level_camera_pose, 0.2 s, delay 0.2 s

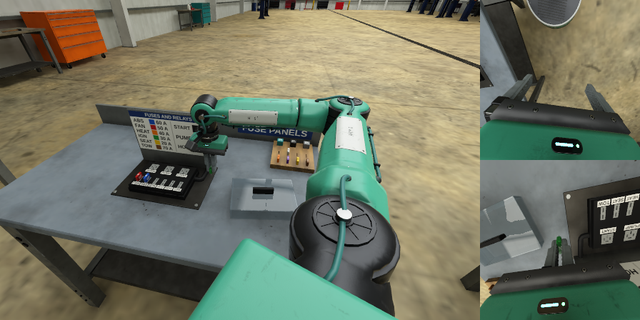R -96 459 559, 0 100 0, -98 0 21, 7. L -439 204 11, 0 100 0, -53 0 -85, 110. Base. Head -58 37. Camera 577, 0 61 80, 100 0 0
R476615390500600500402500521007 L390551253500600500447500415110 B500500500 E500500

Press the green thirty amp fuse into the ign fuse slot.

R450615392500600500402500521000
